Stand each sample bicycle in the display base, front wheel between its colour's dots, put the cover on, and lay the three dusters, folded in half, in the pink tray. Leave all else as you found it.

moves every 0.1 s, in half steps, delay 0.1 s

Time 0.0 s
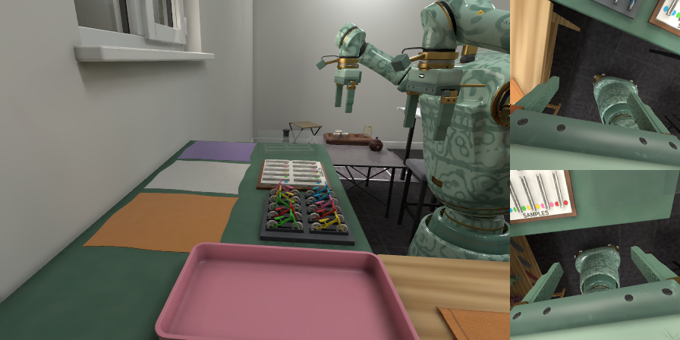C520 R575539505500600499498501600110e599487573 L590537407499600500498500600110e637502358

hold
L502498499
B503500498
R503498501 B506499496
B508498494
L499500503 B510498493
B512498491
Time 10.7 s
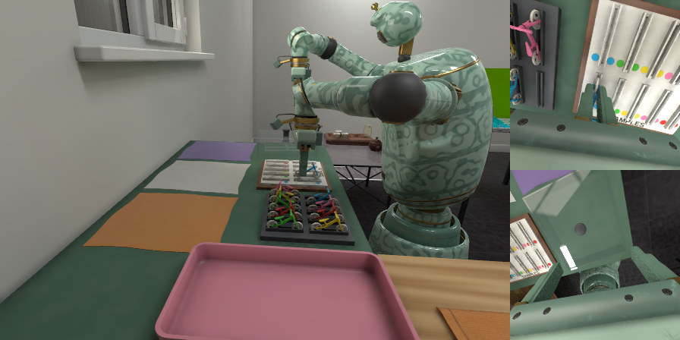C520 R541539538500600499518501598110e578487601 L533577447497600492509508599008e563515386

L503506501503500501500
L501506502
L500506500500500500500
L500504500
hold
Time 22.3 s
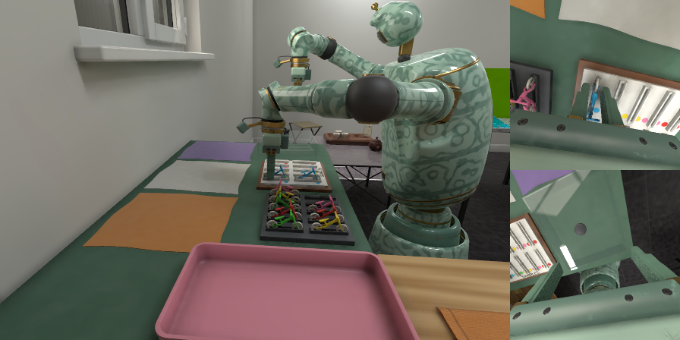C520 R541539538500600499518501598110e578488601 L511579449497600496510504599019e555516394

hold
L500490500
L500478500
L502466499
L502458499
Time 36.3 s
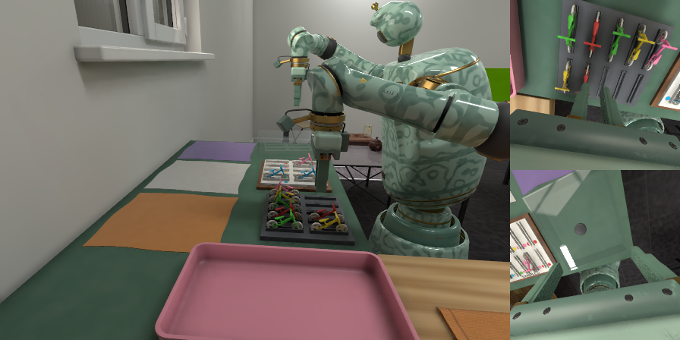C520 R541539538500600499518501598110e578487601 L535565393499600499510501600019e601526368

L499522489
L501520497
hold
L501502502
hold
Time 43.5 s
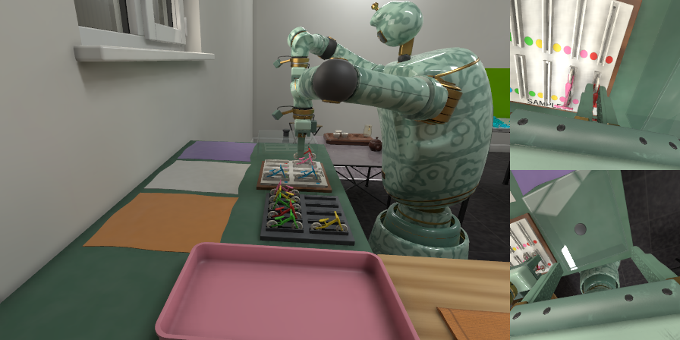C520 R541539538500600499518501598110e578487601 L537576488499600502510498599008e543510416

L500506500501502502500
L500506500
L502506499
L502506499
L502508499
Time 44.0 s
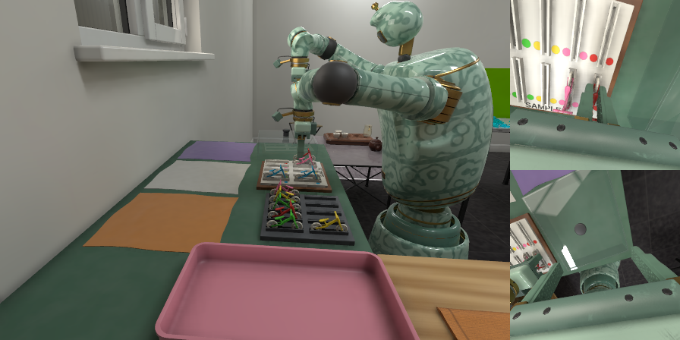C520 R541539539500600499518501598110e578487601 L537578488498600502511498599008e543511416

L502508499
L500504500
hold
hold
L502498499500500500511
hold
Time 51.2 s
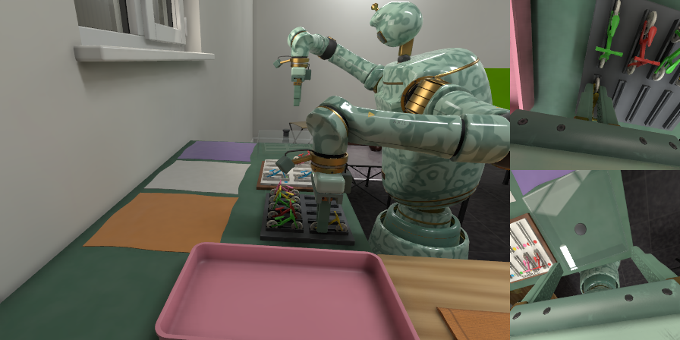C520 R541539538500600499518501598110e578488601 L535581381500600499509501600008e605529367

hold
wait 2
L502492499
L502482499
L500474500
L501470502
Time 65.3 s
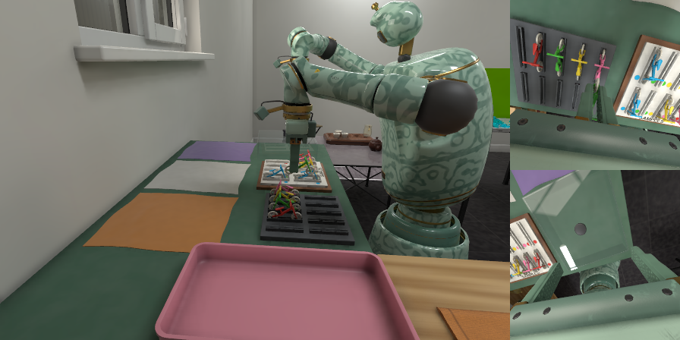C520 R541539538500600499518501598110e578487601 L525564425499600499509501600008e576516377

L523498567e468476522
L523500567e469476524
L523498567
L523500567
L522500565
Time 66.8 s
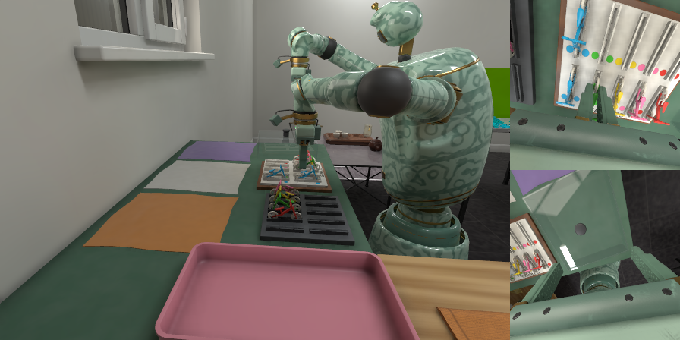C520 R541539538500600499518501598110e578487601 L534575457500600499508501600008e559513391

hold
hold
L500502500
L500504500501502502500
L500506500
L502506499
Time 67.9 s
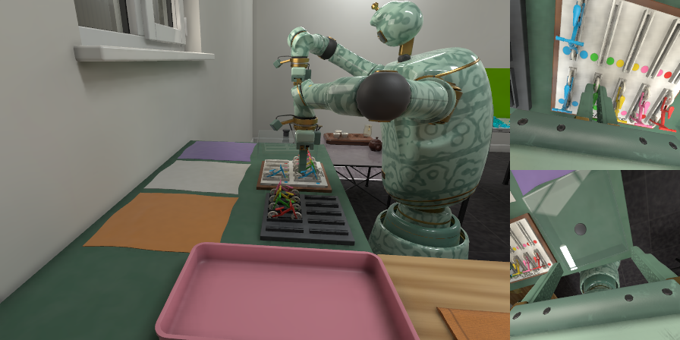C520 R541539538500600499518501598110e578487601 L534579457499600500509500600008e559515390

L502500499
hold
hold
L500498500500500500511
hold
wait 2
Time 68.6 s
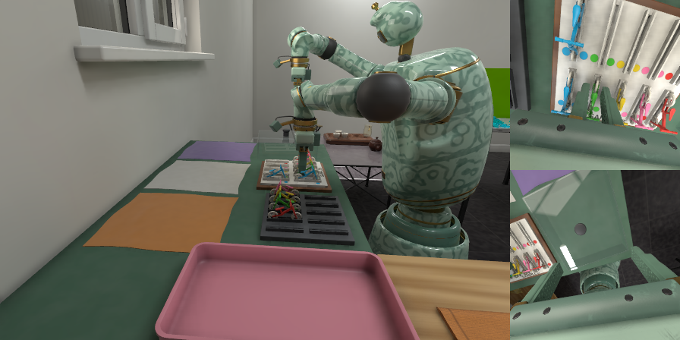C520 R541539538500600499518501598110e578487601 L534579457499600500509500600019e559515390

hold
hold
hold
L502490499
L502478499
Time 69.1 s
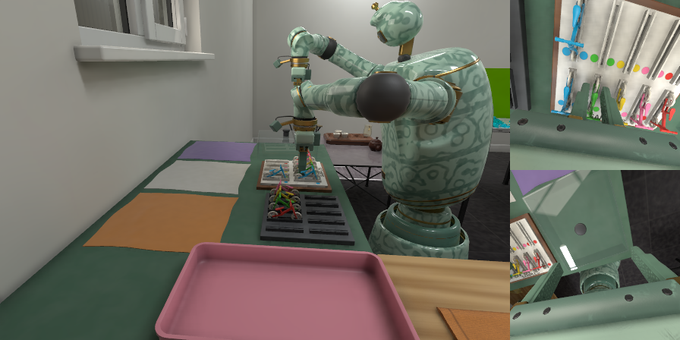C520 R541539538500600499518501598110e578487601 L534579457499600500509500600019e559515390

L503468501
L503462501
L500456500
L498454496
L496462482
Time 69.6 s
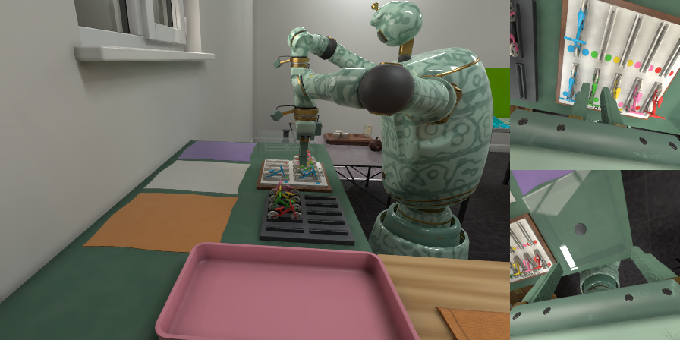C520 R541539538500600499518501598110e578487601 L534569457499600500509500600019e560510390

L491470467
L483482450
L477494438
L476500432
L477500429500500500500
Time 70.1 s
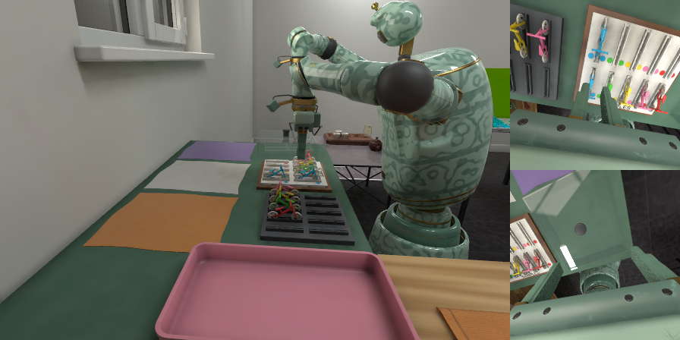C520 R541539538500600499518501598110e578487601 L530564445499600500509500600019e568512383

L478498431
L476498432
L476500430
L476500430
L476500430
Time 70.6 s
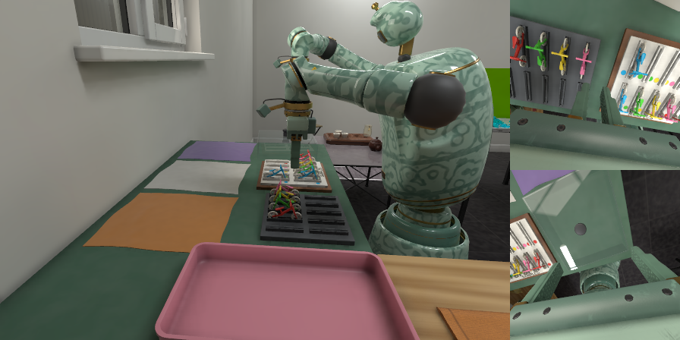C520 R541539538500600499518501598110e578487601 L524564425500600500509500600019e577516376

L476498432
L476498432
L476498432
L476500432
L477500433
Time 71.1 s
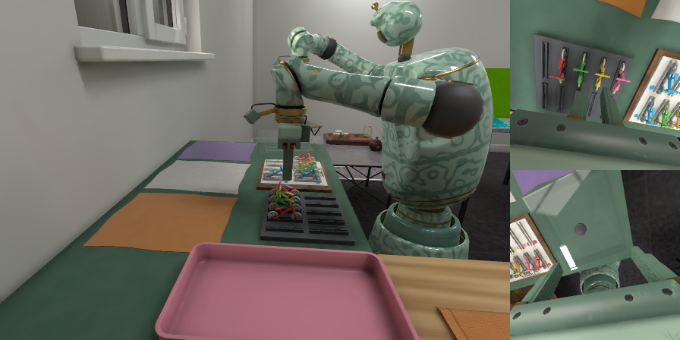C520 R541539538500600499518501598110e578487601 L518564406500600499509501600019e581518374

L479500441
L484504452
L490514469
L494522483
L498524492
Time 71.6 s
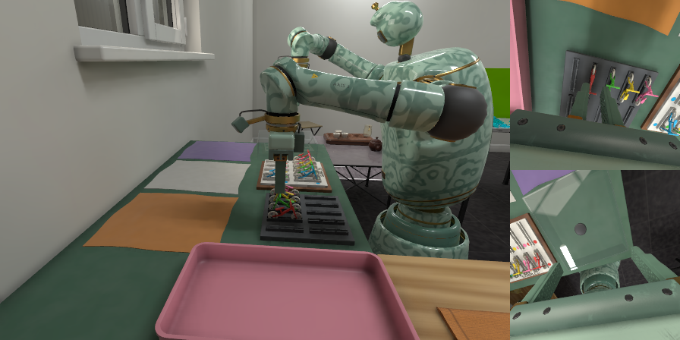C520 R541539538500600499518501598110e578487601 L513566394500600499509501600019e581520374

L501520497501500502500
L501510502
L501502502
hold
hold
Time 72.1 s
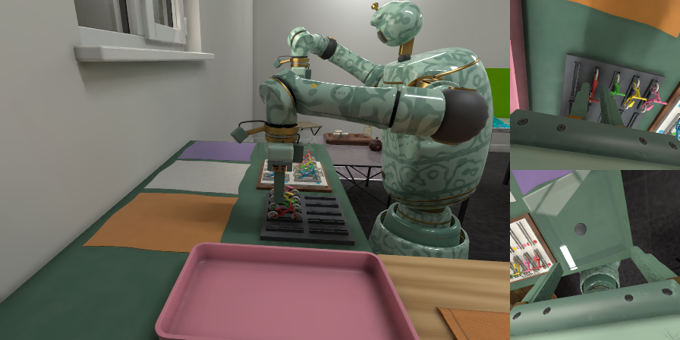C520 R541539538500600499518501598110e578487601 L513570393500600499509501600019e582520374

L501508502500500500497
L501518502
L501524502500502500500
L503526501
L503528501
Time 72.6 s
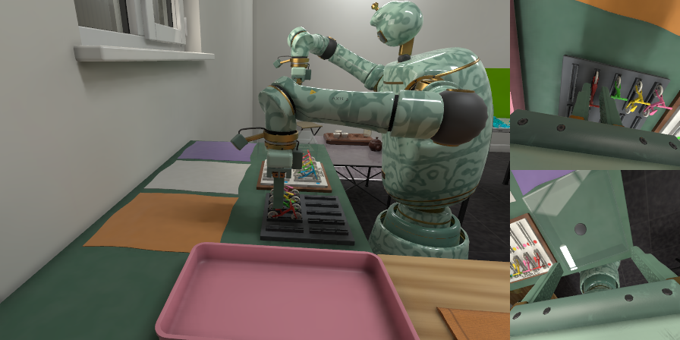C520 R541539538500600499518501598110e578487601 L513575393500600499510501599016e582521374

L500528500
L500524500
L500518500
hold
hold
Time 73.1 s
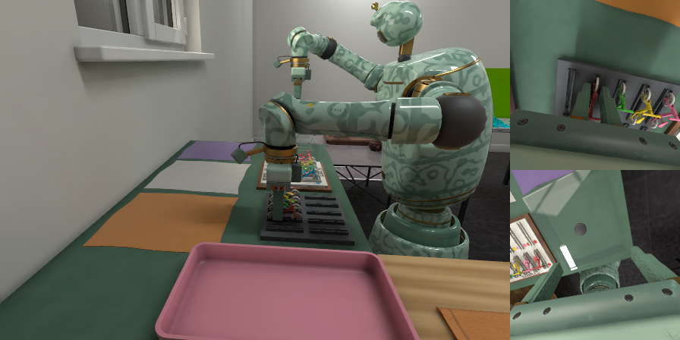C520 R541539538500600499518501598110e578487601 L513581393500600499510501599016e582523374

hold
L503498501500500500497
hold
L500500500500500500497
hold
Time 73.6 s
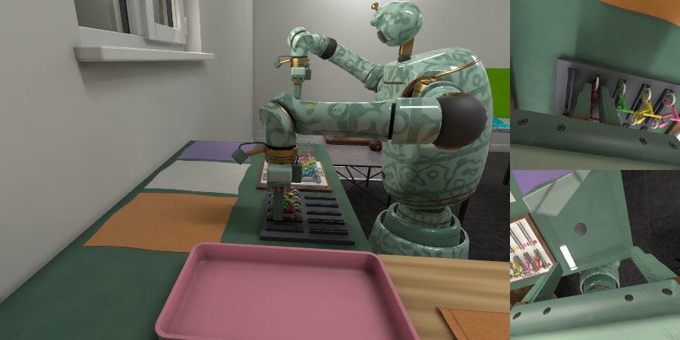C520 R541539538500600499518501598110e578487601 L513581393500600499510501599010e582523374

L500498500500500500497
hold
hold
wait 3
L502490499
L502482499
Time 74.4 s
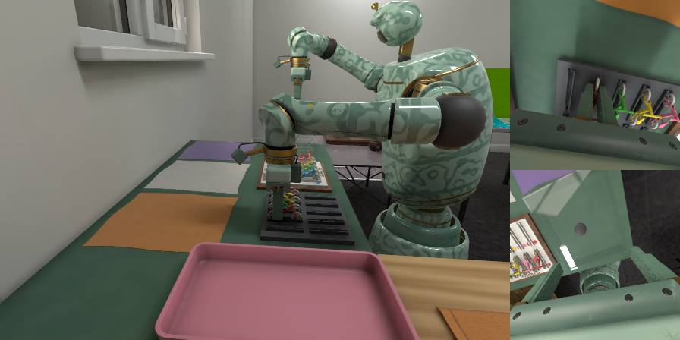C520 R541539538500600499518501598110e578487601 L513581393500600499510501599008e582522374

L503474501
L503470501
L502460499
L500452500
L501450506e494480501
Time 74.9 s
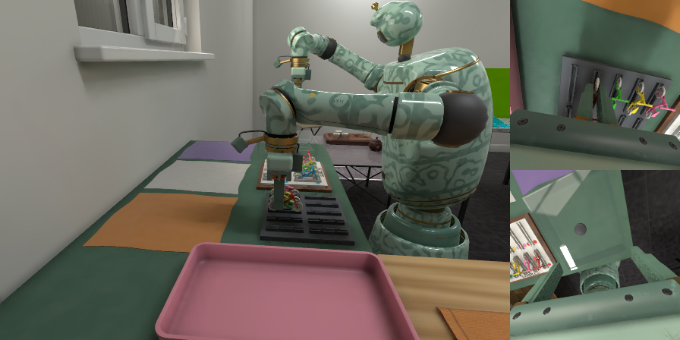C520 R541539538500600499518501598110e578487601 L513572393500600499510501600008e582521374

L502454514e494484505
L502468537e487488506
L503488558
L504496569
L506498573
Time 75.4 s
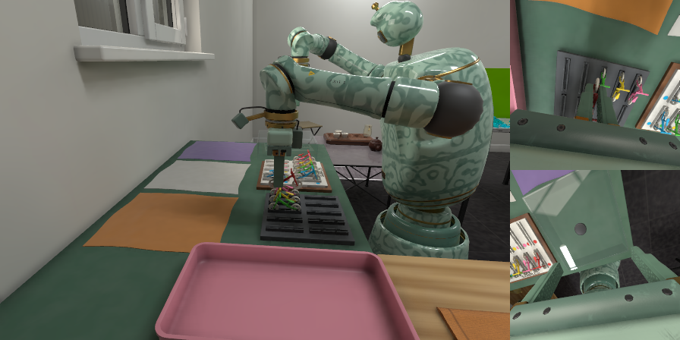C520 R541539538500600499518501598110e578487601 L513564403500600499510501600008e578517376

L506498573
L503500572
L503500572
L503498572
L505498571
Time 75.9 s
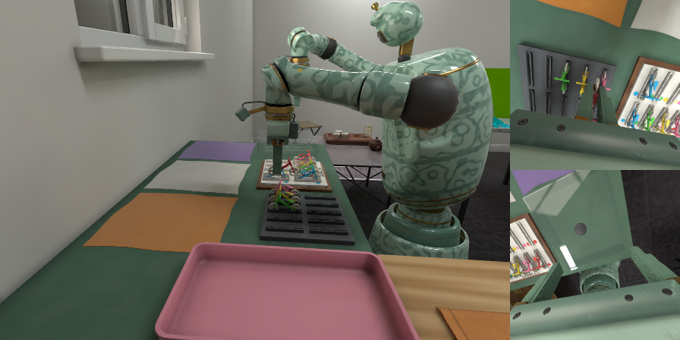C520 R541539538500600499518501598110e578487601 L514564423500600499510501599008e570515381

L505498571
L503498572
L503498572
L504498573e464482537
L503500572e467478538
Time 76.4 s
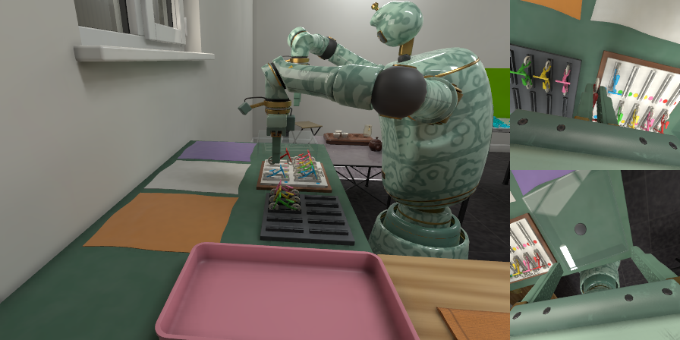C520 R541539538500600499518501598110e578487601 L514564442500600500510500599008e560511390

L503498572e468480540
L505498571501498502500e467488542
L505498571
L503500572
L503498572
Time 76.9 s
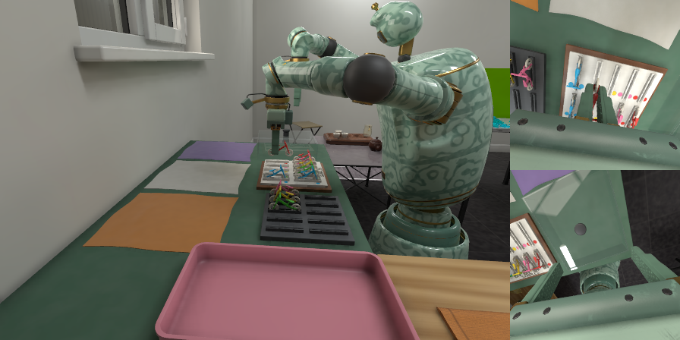C520 R541539538500600499518500598110e578487601 L514564462499600500509500600008e551507402

L503498572
L503498572
L503498572
L503500567
L503506558501500502500
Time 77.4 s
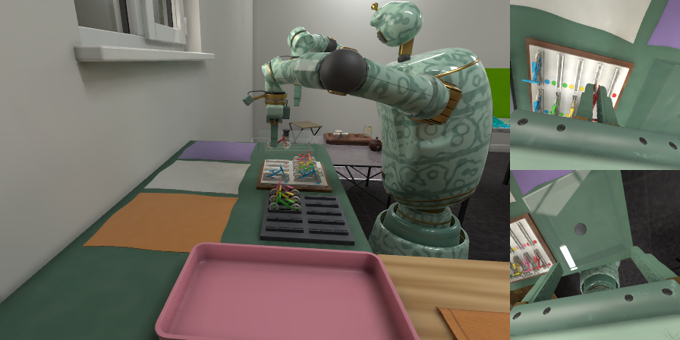C520 R541539538500600499518501598110e578487601 L515564482499600501510499600008e543504418

L501518539
L500530520
L501536506
L503536501
L502532499
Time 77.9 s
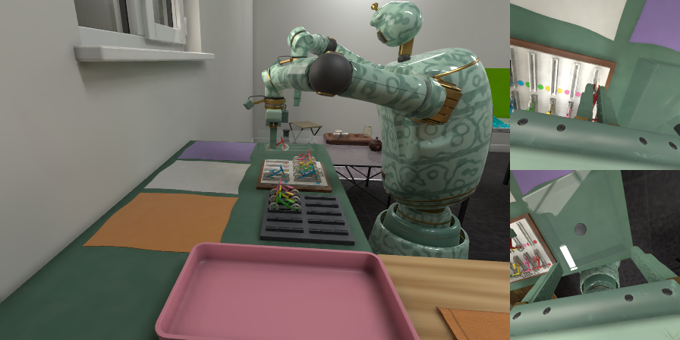C520 R541539538500600499518501598110e578488601 L515571489499600501510499600008e541508422

L502524499
L502512499
hold
hold
L501502502
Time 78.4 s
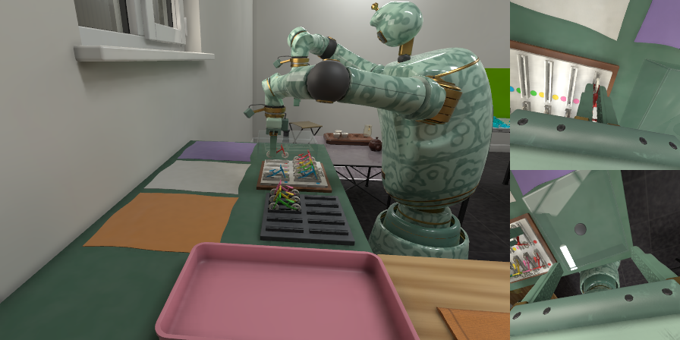C520 R541539538500600499518501598110e578487601 L515576489499600501510499600008e540510422

L501506502501502502500
L503508501
L502506499
L502506499
L500506500
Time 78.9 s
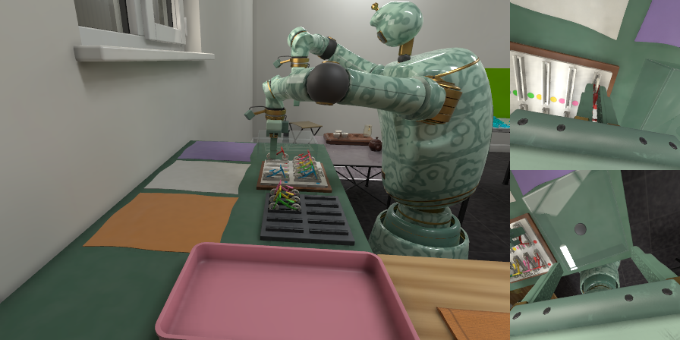C520 R541539538500600499518501598110e578488601 L515578490498600501510499599008e540512422

L500508500
L502506499
L503504501
hold
hold
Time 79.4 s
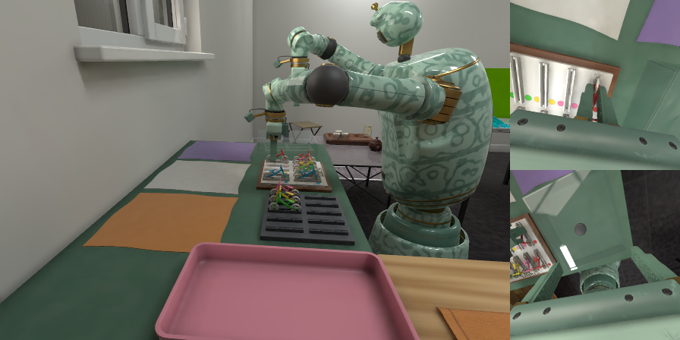C520 R541539538500600499518501598110e578488601 L515579490498600501510499599008e540513422

hold
L500498500502500499511
hold
L502498499500500500500
hold
hold
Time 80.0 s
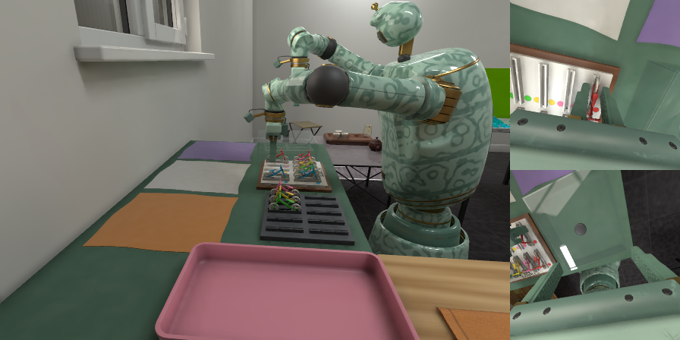C520 R541539538500600499518501598110e578488601 L515579490498600502510498599019e540513422

hold
hold
L500490500
L502478499
L502466499
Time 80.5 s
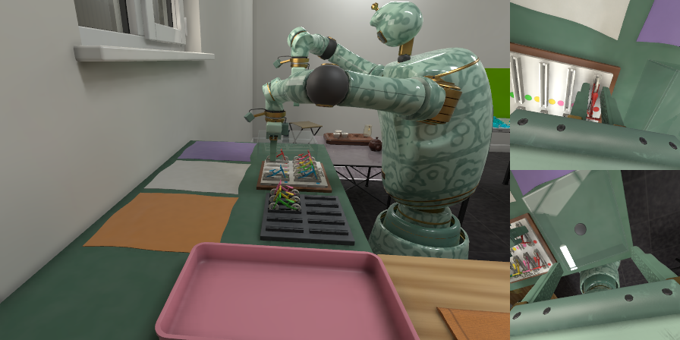C520 R541539538500600499518501598110e578488601 L515578490498600502510498599019e540512422

L502458499
L502452499
L502452499
L502462490500510500500
L503474479500520500500
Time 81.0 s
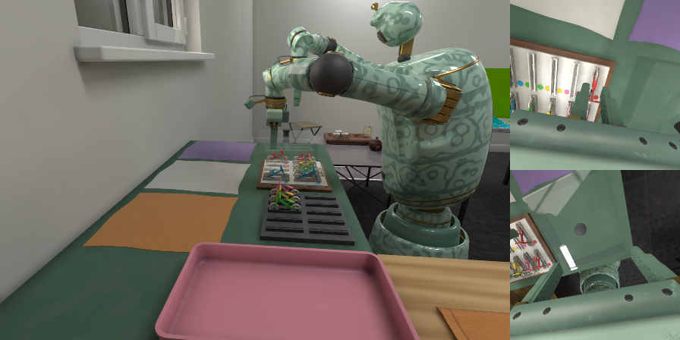C520 R541539538500600499518501598110e578487601 L515567489498600502511498599019e542505421

L502486471499530498500
L502492468499536498500
L504496467500538500500
L505496464500538500500
L504498463497536499500
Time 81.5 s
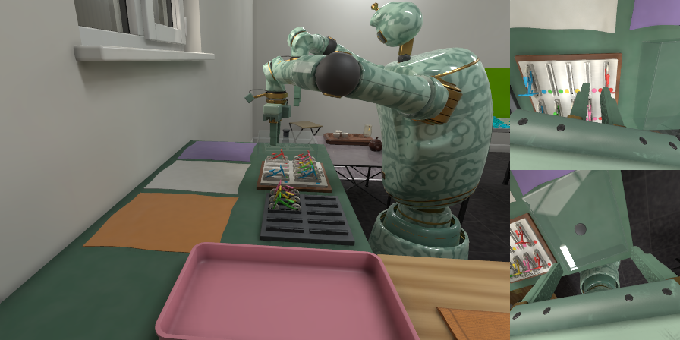C520 R541539538500600499518501598110e578488601 L515564481499600502541498591019e545508413

L503498463497536499500
L503496465500538500500
L503496465500538500500
L505498464500538500500
L503498465499538498500
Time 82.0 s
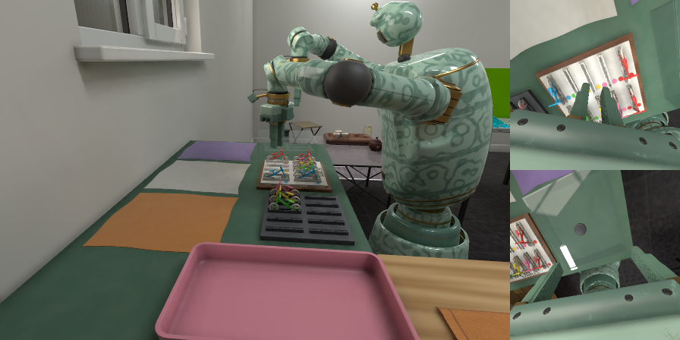C520 R541539538500600499518501598110e578488601 L516563471499600502570499571019e548511405

L503498463499538498500
L503496463500536500500
L505496464500536500500
L503496465498538501500
L503498465498538501500
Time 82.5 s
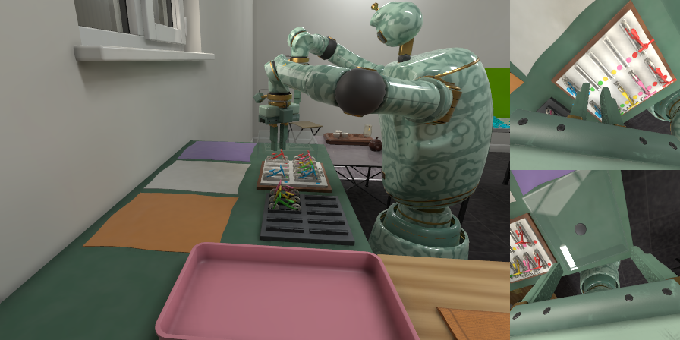C520 R541539538500600499518501598110e578488601 L517563461500600501590499543019e552514398

L503498463500538500500
L504498463499536498500
L503498463499536498500
L503500465500538500500
L503498465500538500500
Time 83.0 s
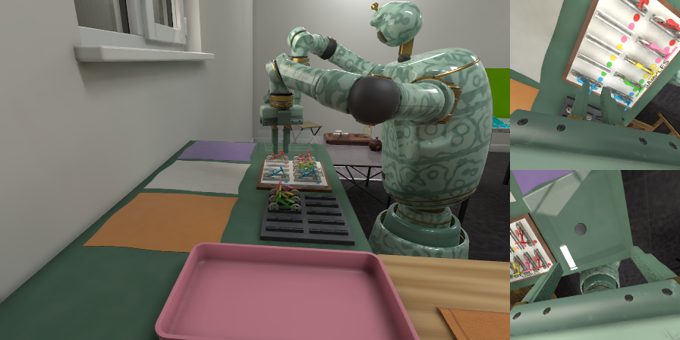C520 R541539538500600499518501598110e578488601 L518562451501600500600499509019e557518392

L503498463500538500500
L503500465500538500500
L503500463500538500500
L503500465501536502500
L503500465501536502500
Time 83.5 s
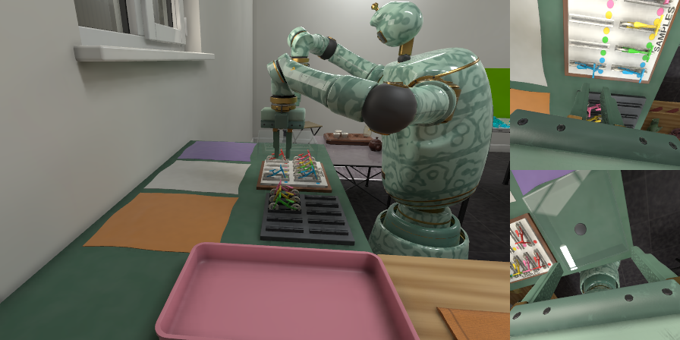C520 R541539538500600499518501598110e578488601 L518562441501600500596499473019e563521386

L503500463500538500500
L503500463500538500500
L503502465500538500500
L503502465501538502500
L503500465501538502500
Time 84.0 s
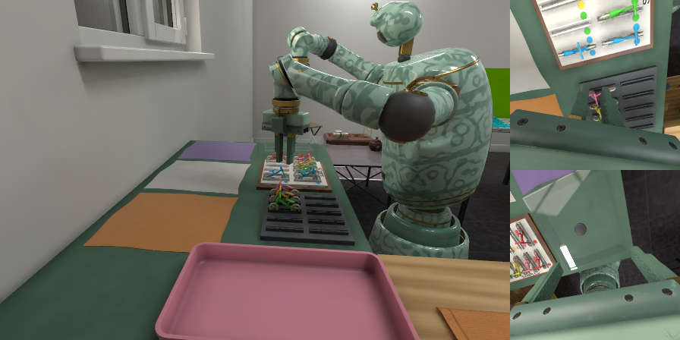C520 R541539538500600499518501598110e578488601 L519563431500600500581500441019e569523381

L503500465500536500500
L503502463500536500500
L501502464501538502500
L503502463501538502500
L503500465500538500500
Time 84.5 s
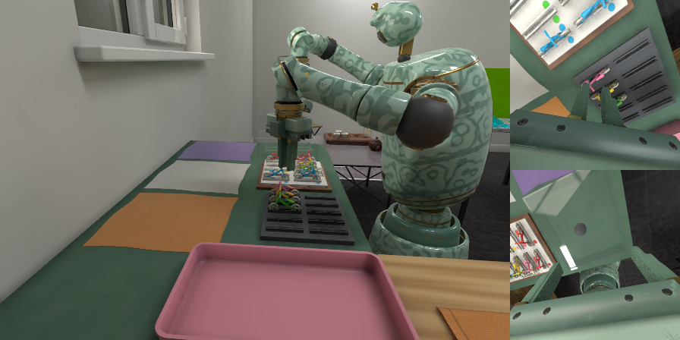C520 R541539538500600499518501598110e578488601 L520563421500600500555500417019e575524377

L503500465500538500500
L503502463501538502500
L503502463501536502500
L503502465500536500500
L502502466500538500500
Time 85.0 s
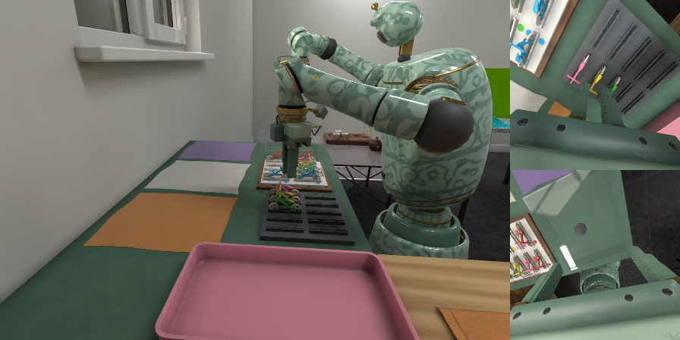C520 R541539538500600499518501598110e578488601 L521564411500600500523500403019e580525374

L502502466501538502500
L502506468499536503500
L502512477499526503500
L503520483500516500500
L502522490500508500500
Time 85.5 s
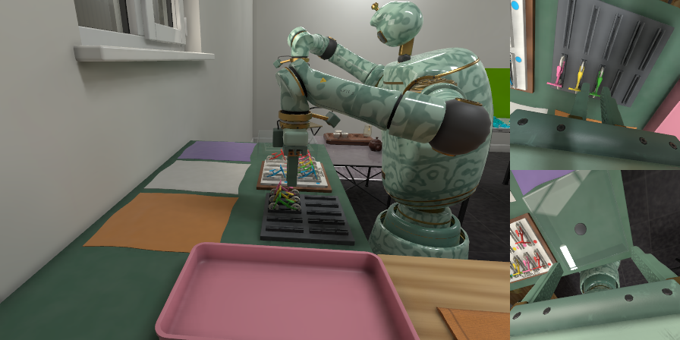C520 R541539538500600499518501598110e578488601 L521566404499600500493500400019e584525372

L500520496
L500512500
hold
hold
hold
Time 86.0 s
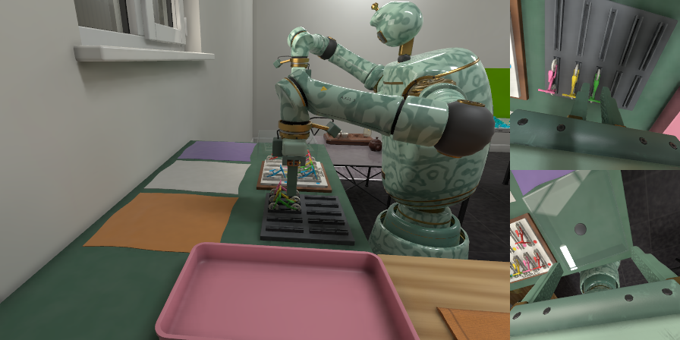C520 R541539538500600499518501598110e578488601 L521570403499600499491499400019e585526372

L504506498
L504516498497500499500
L503522496
L502526499
L502528499
L502526499500498500500
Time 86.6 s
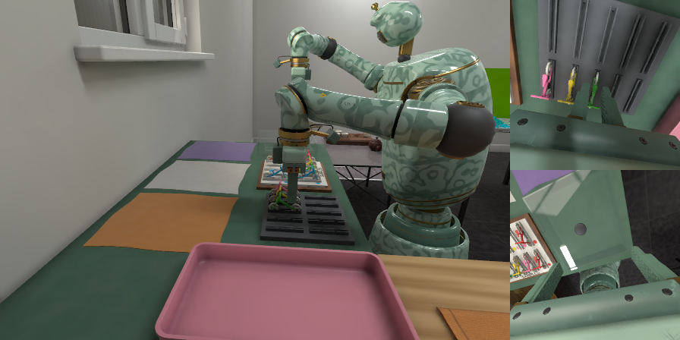C520 R541539538500600499518501598110e578488601 L521575402500600498490498400019e586526372

L502522499
L500516500
L501510502
hold
hold
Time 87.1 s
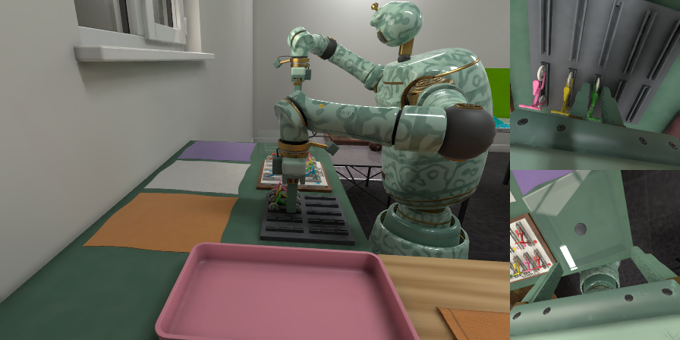C520 R541539538500600499518501598110e578488601 L521580402500600498491498400019e586527372

hold
L502498499500500500497
hold
L502498499500500500497
hold
L500498500498500501497
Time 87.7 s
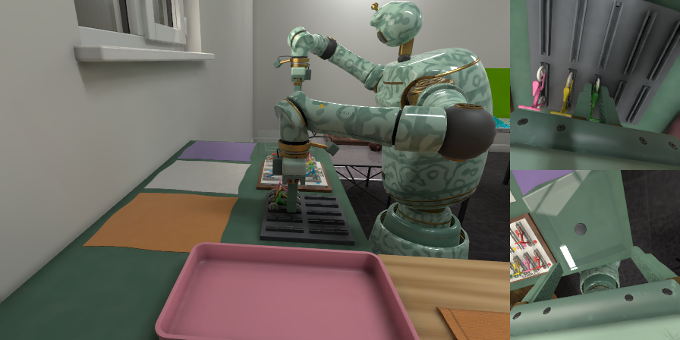C520 R541539538500600499518501598110e578488601 L522580402500600498491498400013e586527372

hold
L501500502500500500497
hold
hold
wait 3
L502490499
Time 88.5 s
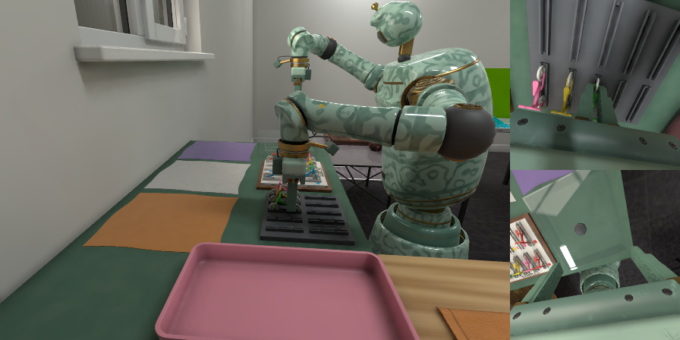C520 R541539538500600499518501598110e578488601 L521580402500600498491498400008e586527372

L502482499
L500474500
L501468502
L500460500
L502452499
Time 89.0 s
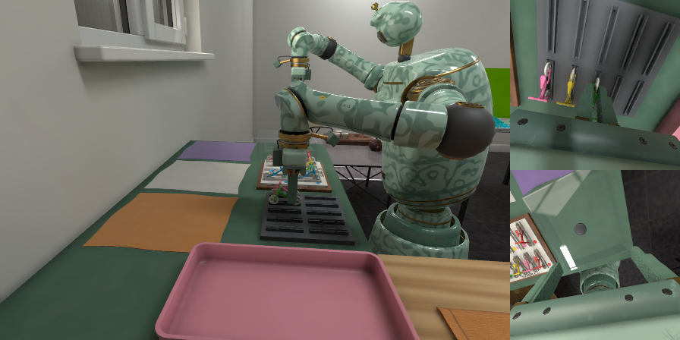C520 R541539538500600499518501598110e578488601 L521573402500600498491498400008e585526372

L502452504500498500500
L500458509500492500500
L498472514500480500500
L498488519500468500500
L499496521499462498500
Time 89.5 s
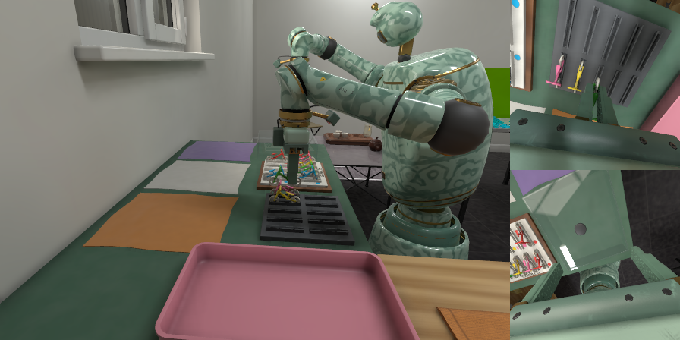C520 R541539538500600499518501598110e578488601 L521564405500600498506498400008e583525373

L498496523501462497500
L499496525502462499500
L499496525500460500500e489492505
L499496525500460500500
L496496524500462500500
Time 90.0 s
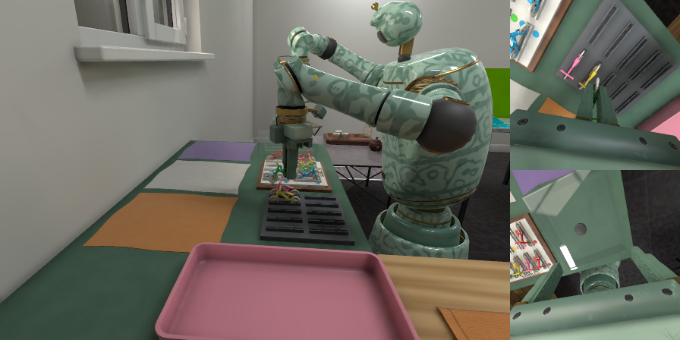C520 R541539538500600499518501598110e578487601 L520563412501600499542499409008e579524375

L498498523500462500500
L499496525500462500500
L499496525500462500500
L498496523500462500500
L498496523502460499500
